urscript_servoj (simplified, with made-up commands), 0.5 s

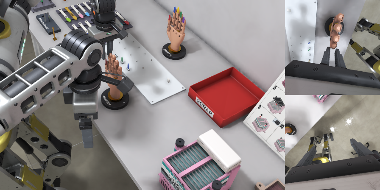R joints -6 122 37 121 -48 95 -135, 296 -274 1157, 0 0 -100, 0 -100 0, 110. L joints 112 51 -108 127 -79 81 9, 345 175 985, 1 -1 -100, -89 -45 0, 16. Torso joints 408. Base. Camera 334 -767 1758, 11 68 -72, 99 -10 6
right: servoj([-0.1066, 2.1379, 0.6377, 2.1114, -0.8325, 1.6499, -2.3499])
right: rq_move(0)
left: servoj([1.9560, 0.8947, -1.8834, 2.2090, -1.3871, 1.4158, 0.1642])
left: rq_move(218)
set_torso([0.408])
set_base([0.000, 0.000, 0.0000])

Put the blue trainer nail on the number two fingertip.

left: servoj([1.9088, 1.0007, -1.9138, 2.0484, -1.4372, 1.4305, -0.0920])
